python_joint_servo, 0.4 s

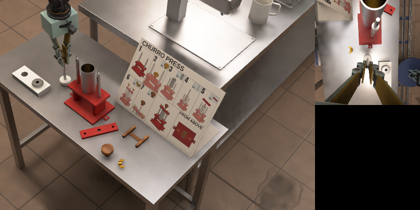R joints 30 42 104 1 33 -110, 695 -378 145, 0 1 -100, -98 19 0, 11. Torso joints 155. Camera -234 -1518 1514, 55 38 -75, 64 -77 8
arm.servo_j([0.520, 0.740, 1.823, 0.013, 0.583, -1.915])
arm.gripper.move(0.011)
torso.move(0.155)

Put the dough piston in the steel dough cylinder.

arm.servo_j([0.537, 0.675, 1.730, 0.011, 0.740, -1.930])
arm.gripper.move(0.000)
